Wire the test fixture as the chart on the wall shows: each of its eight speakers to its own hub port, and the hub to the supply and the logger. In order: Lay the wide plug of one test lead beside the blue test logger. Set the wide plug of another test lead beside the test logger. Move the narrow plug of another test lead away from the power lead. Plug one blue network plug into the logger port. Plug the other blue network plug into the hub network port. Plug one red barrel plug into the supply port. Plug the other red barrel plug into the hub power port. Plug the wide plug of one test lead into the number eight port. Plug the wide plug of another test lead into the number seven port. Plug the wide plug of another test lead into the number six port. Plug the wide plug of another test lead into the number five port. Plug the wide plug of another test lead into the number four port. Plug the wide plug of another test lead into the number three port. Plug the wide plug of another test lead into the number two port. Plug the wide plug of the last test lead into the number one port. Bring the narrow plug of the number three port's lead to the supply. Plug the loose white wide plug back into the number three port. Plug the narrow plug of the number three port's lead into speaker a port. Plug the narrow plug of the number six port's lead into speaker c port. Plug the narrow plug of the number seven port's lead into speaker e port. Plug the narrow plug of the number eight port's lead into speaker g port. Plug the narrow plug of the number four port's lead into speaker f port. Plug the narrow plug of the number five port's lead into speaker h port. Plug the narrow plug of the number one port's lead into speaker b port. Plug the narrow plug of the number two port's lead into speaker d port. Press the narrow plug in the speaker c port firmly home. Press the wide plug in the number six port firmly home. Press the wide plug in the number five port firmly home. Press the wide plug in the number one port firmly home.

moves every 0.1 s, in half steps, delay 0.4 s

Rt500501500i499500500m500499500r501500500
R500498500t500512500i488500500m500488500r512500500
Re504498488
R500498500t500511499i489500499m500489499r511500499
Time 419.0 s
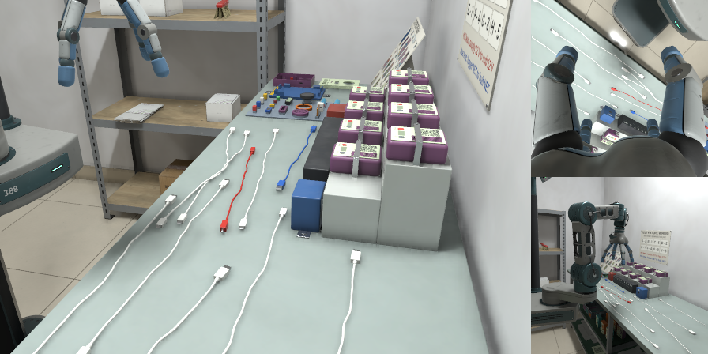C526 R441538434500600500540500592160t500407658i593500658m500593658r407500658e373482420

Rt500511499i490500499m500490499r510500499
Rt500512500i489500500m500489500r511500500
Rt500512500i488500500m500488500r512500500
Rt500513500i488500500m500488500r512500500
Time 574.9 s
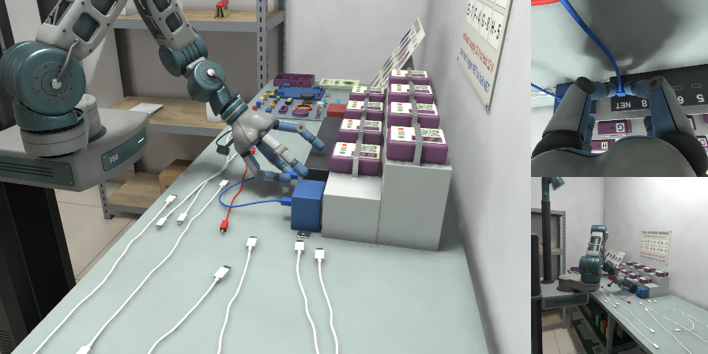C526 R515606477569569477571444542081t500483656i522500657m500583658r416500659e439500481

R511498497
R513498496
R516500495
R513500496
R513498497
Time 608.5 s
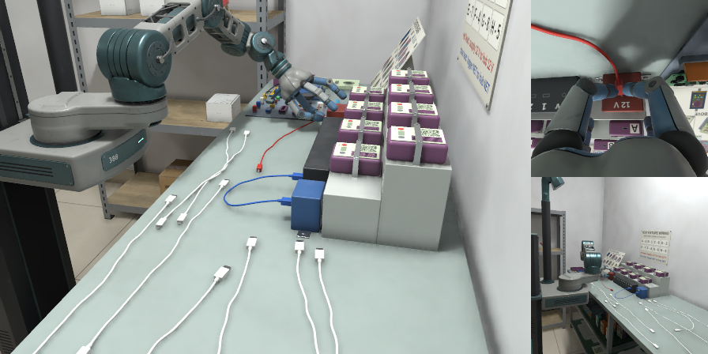C526 R542606576568569475570448548081t500483656i520500656m500583658r413500658e461529548

hold
Rt500501501
hold
hold
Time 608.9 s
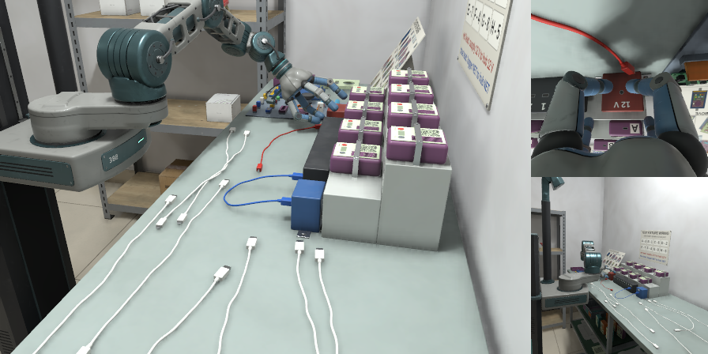C526 R543606575568568475570448548091t500472656i528500656m500583658r413500658e461530548

R497500501
R493500501500498500500
R487498503499494502500
R485498503499492502500
R482500504498488504500e489494481
R481500506500486504500
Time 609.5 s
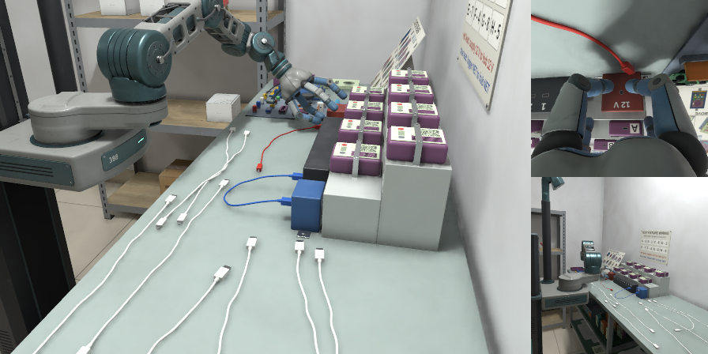C526 R542606576568568475570448548090t500474657i527500657m500583658r413500658e460529548

R487498504501490503500
R491500504501492503500
R495502502
R498500499
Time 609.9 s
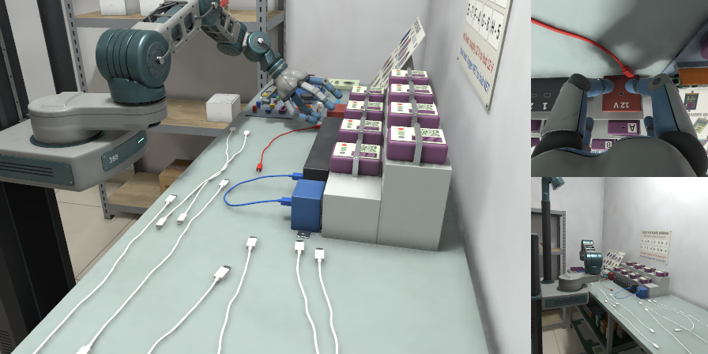C526 R539606577569569478568449553090t500474657i527500657m500583658r413500658e459528546

hold
hold
R497496501t500504500i495500500m500495500r504500500
R493492501
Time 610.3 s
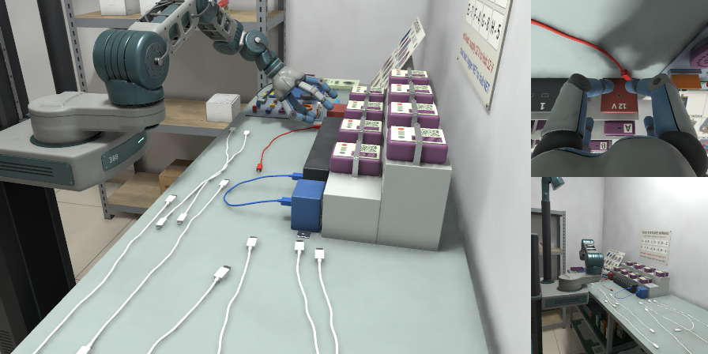C526 R537606578569571483566450557090t500474657i527500657m500583658r413500658e458526543

R487486503499500502500t500504500i495500500r504500500
R483482503500500504500t500504500i495500500m500496500r504500500
R478478504503500511500t500504500i495500500m500496500r504500500
R476478503504500518500t500504500i495500500m500496500r504500500
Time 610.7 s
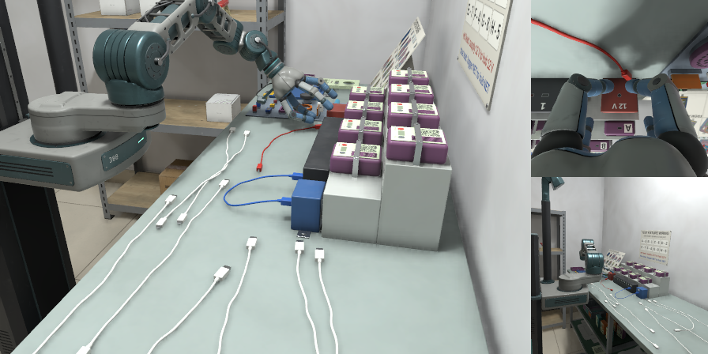C526 R537606578569571483566450556088t500475657i526500657m500582658r414500658e458526543

R474478502505500525500t500505500i495500500m500496500r504500500
R474480502508500529500t500505500i495500500m500496500r504500499
R476480503508500529500t500505500i495500500m500496500
R479482502506500528500t500505500i495500500m500495500r504500500
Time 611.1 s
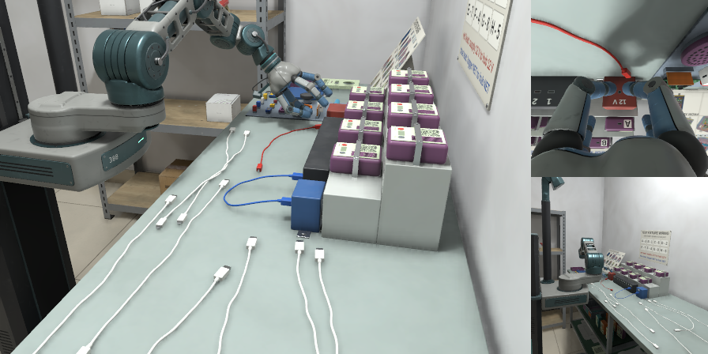C526 R532602579565575484568453556075t500481657i518500657m500575658r420500658e456521541

R485486503505500521500t500505500i495500500m500495500r505500500
R491492500504500513500t500505500i495500500m500495500r506500500
R496496500501500507500t500506500i494500500m500495500r505500500
Ri494500499m500495500r505500500
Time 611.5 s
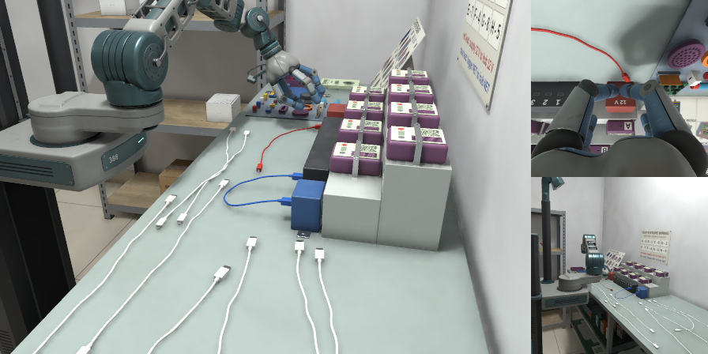C526 R526598579549586488576465554065t500487657i513500658m500571658r425500657e458515536

Rm500495500r505500500
Rm500495500r505500500
Rm500495500r505500500
Rt500504498i495500498m500495500r505500500
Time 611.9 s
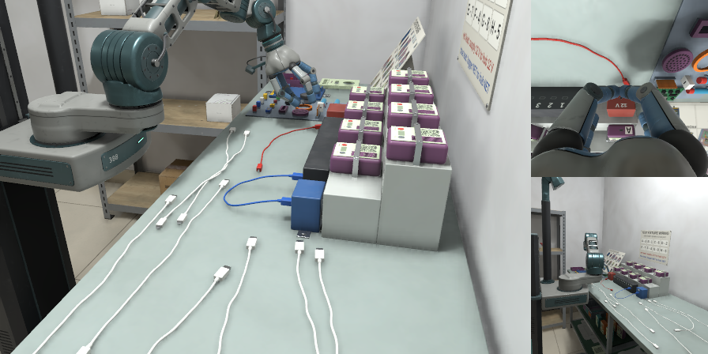C526 R524597579541590489579470553057t500490659i511500659m500566658r430500657e459514534

Rm500495500r505500500
Rt500503498i496500497m500495500r505500500
R501504498500494500500m500495500r505500500
R503508499500486500500m500495500r505500500
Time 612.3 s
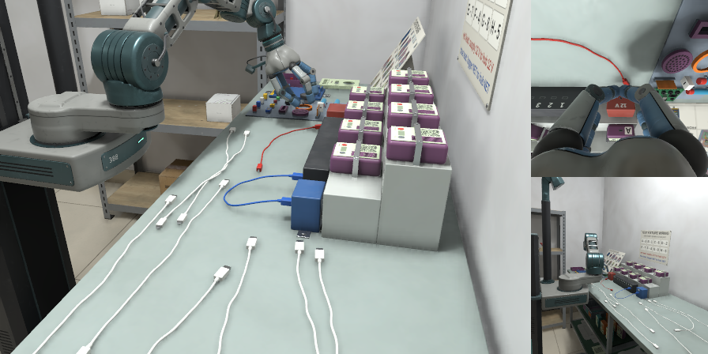C526 R524597580541590489579470554051t500490660i511500660m500560658r435500657e459514535

R506512496502476501500t500503498i496500498m500495500r505500500
R506516496502468501500m500495500r505500500
R509520496500464500500m500495500r505500500
R508520497500464500500m500495500r505500500
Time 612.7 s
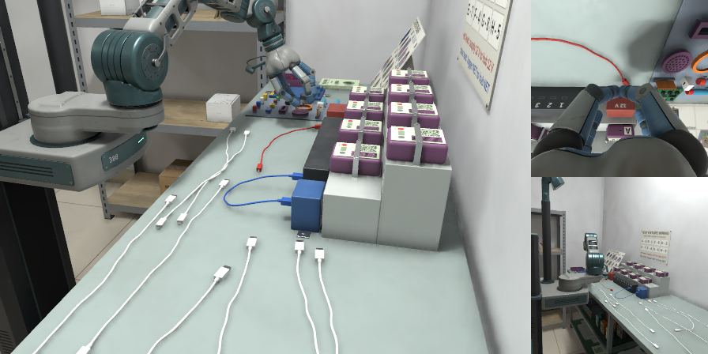C526 R525597580542590490577470556045t500490659i511500659m500554658r442500657e459514533

R509520496500464500500m500495500r505500500
R507516495502468501500i497500498m500494500r505500500
R505512496502478501500t500502498m500494500r505500500
R503506499502488501500m500494500r505500500
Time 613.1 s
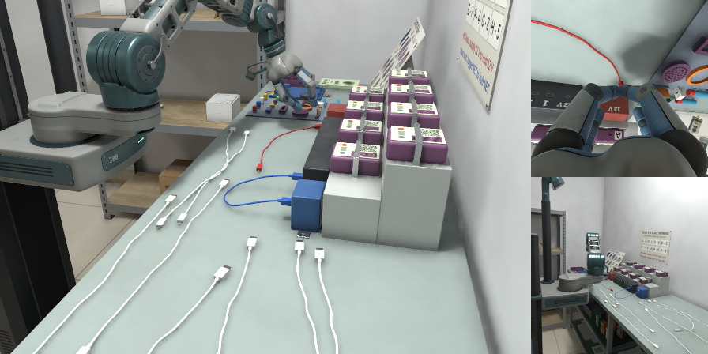C526 R526601579543590500562471572039t500490659i511500659m500548658r448500657e460513527

R500502500500494500500m500494500r505500500
Rm500494500r505500500
Rm500494500r505500500
Rt500502499m500494500r505500500
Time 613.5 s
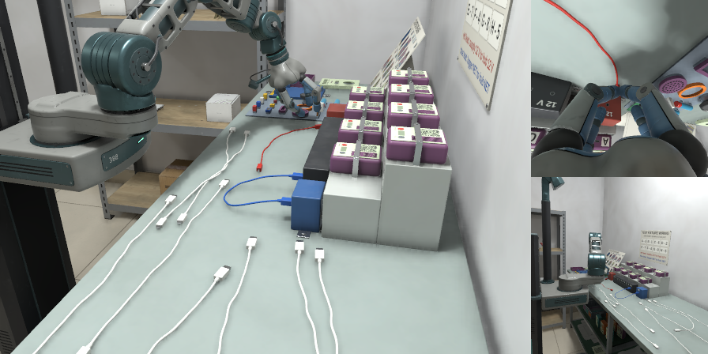C526 R528604579542591509547470583033t500490658i511500659m500541658r453500657e462513523

Rm500494500r505500500
Ri500500499m500494500r505500500
Rt500499499m500494500r505500500
Ri500500499m500494500r505500500
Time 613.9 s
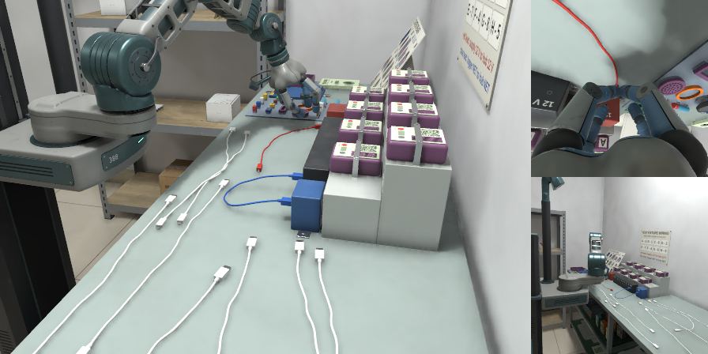C526 R528604579541591509545470584026t500489658i511500659m500534658r459500657e462513523

Rt500498499i501500499m500494500r505500500
Rt500498500m500494500r505500500
Rt500497500i501500500m500494500r505500500
Ri501500500m500494500r505500500
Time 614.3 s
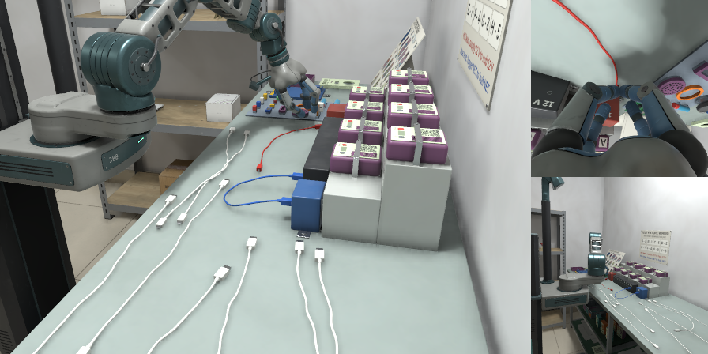C526 R528604579541591509546470584020t500488658i512500658m500527658r465500657e462513523

Rm500494500r505500500
Rt500499500m500494500r505500500
Rm500494500r505500500
Rm500494500r505500500
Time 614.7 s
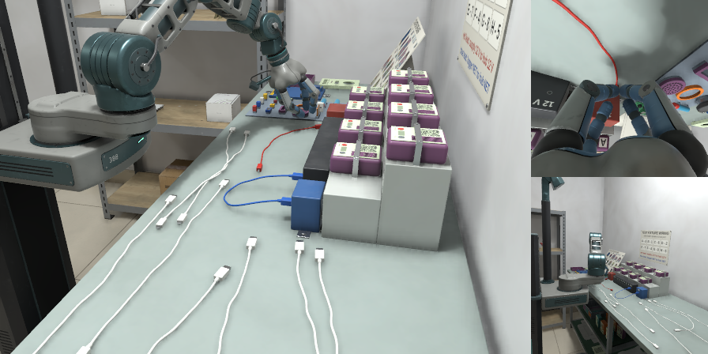C526 R528604579541591509546470584015t500486657i513500658m500520658r471500657e462513523

Rm500494500r505500500
Rm500494500r505500500
Ri499500500m500495499r505500500
Rr505500500
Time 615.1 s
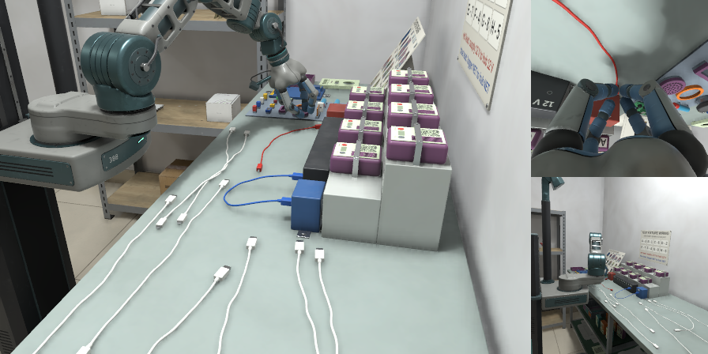C526 R528604579541591509546470584010t500484657i514500658m500513658r477500657e462513523

Rr505500500
Ri499500499r505500500
Rr506500500
Rr507500499
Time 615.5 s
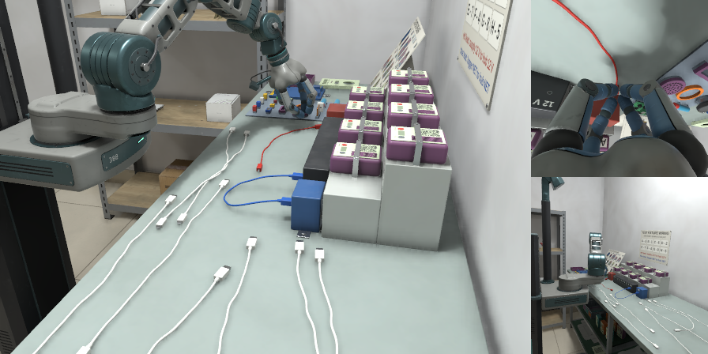C526 R528604579541591509546470584005t500484657i515500658m500508658r483500658e462513523

Rr508500499
Rt500501500i498500499m500497499r505500498
Rt500504498i493500497m500492496r509500495
Rt500505500i494500500m500497499r507500498
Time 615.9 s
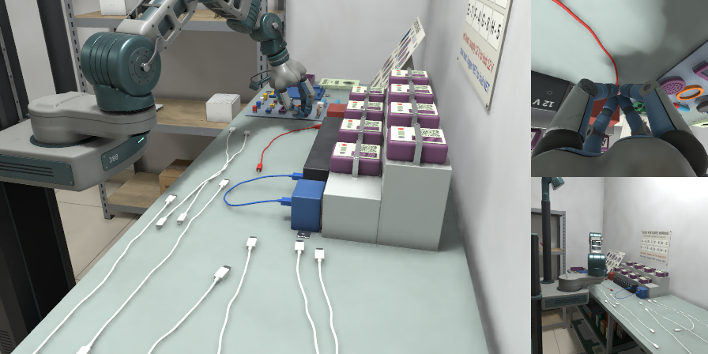C526 R528604579541591509546470584005t500484657i515500658m500508658r486500659e462513523

Ri495500500m500498499
Rt500503501i494500499
Rt500505500i493500499
Rt500506499i493500498r506500497
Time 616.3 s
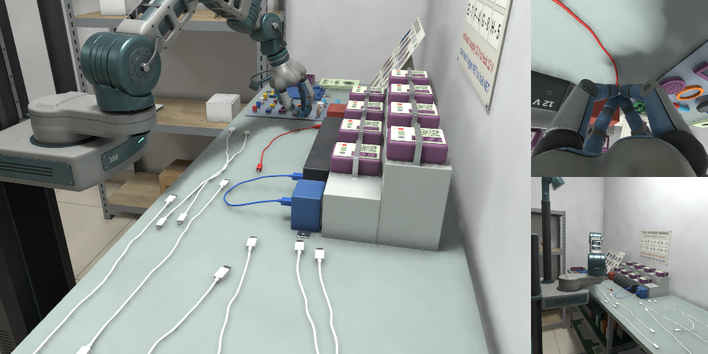C526 R528604579541591509546470584002t500487657i513500658m500508659r488500659e462513523

Rt500504498i492500496m500493496r510500495
Rt500505497i491500495m500492496r511500495
Ri491500495m500492496
R503504499r510500495
